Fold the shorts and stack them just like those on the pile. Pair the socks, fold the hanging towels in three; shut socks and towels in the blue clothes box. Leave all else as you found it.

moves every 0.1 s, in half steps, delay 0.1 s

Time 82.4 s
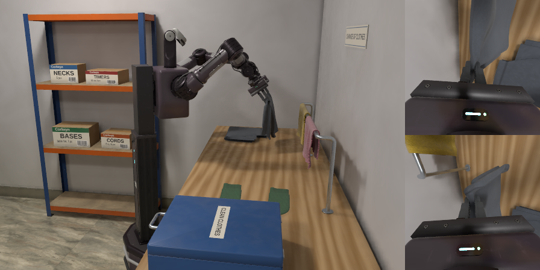C515 R595598787557581488420558514010e534519728 L604597835557581490420558515008e493536870

B531551500
B529547500
B527542500
B524538500
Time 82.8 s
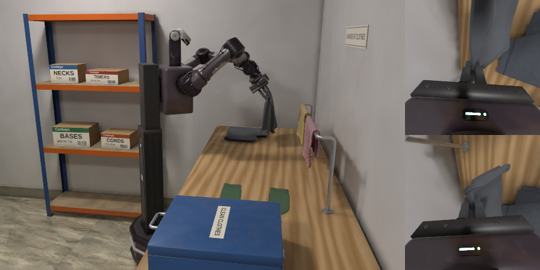C515 R599598814557581488420558514010e539519754 L609597862557581490420558515008e498536896

B520533500
B517528500
B514523500
B511518500
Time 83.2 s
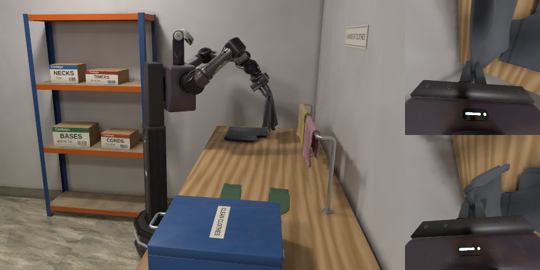C515 R603598831557581488420558514010e542519772 L612598880557581490420558515008e501536914

B507511500
B503505500
hold
hold
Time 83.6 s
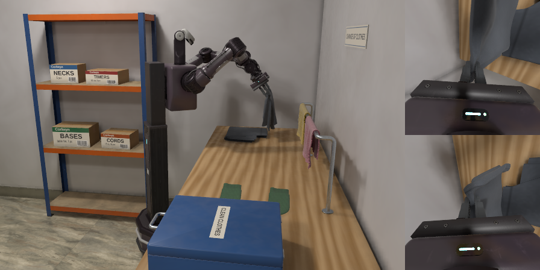C515 R604598838557581488420558514010e543519778 L613597886557581490420558515008e502536920

hold
hold
hold
hold
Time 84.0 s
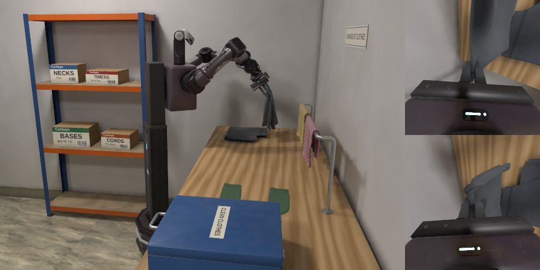C515 R604598837557581489420558514010e543519778 L613597885557581490420558515008e503536920

hold
hold
hold
hold
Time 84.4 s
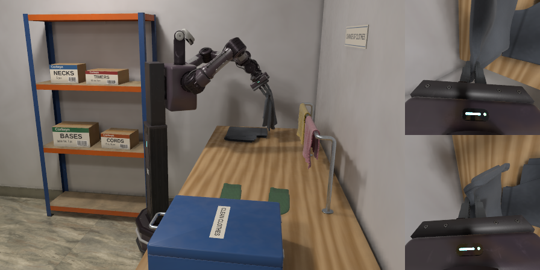C515 R604598837557581488420558514010e543519778 L613597885557581490420558515008e503536920

hold
hold
hold
hold
